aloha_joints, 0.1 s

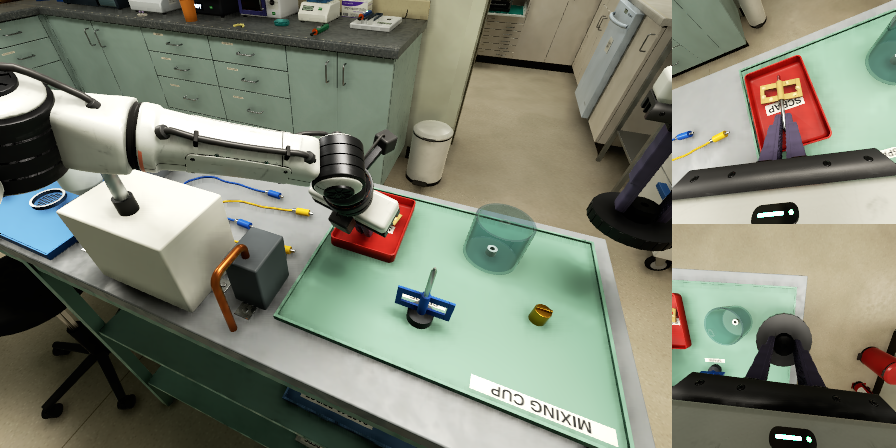R joints 108 44 -97 66 100 -100 -138, 558 -345 178, 0 0 -100, -33 -94 0, 35. L joints 96 19 -110 89 65 -57 -123, 608 30 33, 52 -13 -85, -40 -91 -11, 7. Torso joints 369. Camera 152 13 464, 72 12 -68, 16 -99 0
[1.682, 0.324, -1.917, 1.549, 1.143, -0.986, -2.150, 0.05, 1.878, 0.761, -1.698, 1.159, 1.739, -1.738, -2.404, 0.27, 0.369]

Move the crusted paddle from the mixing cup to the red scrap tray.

[1.681, 0.324, -1.917, 1.549, 1.140, -0.985, -2.149, 0.19, 1.880, 0.763, -1.698, 1.162, 1.740, -1.739, -2.403, 0.19, 0.369]
